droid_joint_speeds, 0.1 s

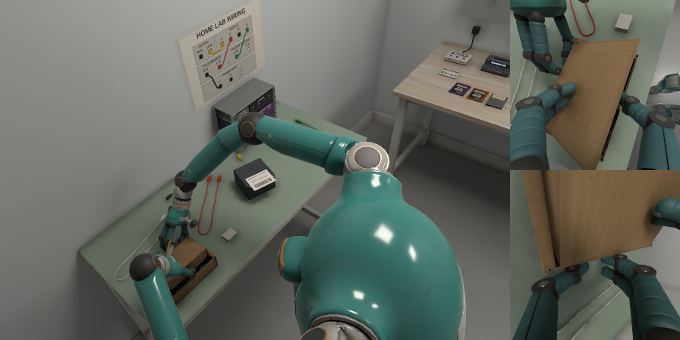R joints 103 37 -130 62 4 36 94, 602 -82 36, 12 59 -80, 28 75 60, 16, tips 0 -17 145, 12 16 147, -12 16 147. L joints 57 24 -29 87 64 -85 41, 520 -3 88, 9 -54 -84, -99 8 -15, 63, tips 0 39 146, 12 -35 146, -12 -47 145. Torso joints 473. Base. Camera 12 481 1077, 30 -65 -70, -94 -32 -9

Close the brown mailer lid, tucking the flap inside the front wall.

[0.00, 0.00, 0.00, 0.00, 0.00, 0.00, 0.00, 0.87, 0.000, 0.000, 0.000, 0.000, 0.000, 0.000, 0.000, 0.000, 0.000, 0.00, 0.00, 0.00, 0.00, 0.00, 0.00, 0.00, 0.62, 0.000, 0.015, -0.006, 0.000, 0.000, 0.000, 0.000, 0.000, 0.000, 0.000, 0.000, 0.000, 0.00]
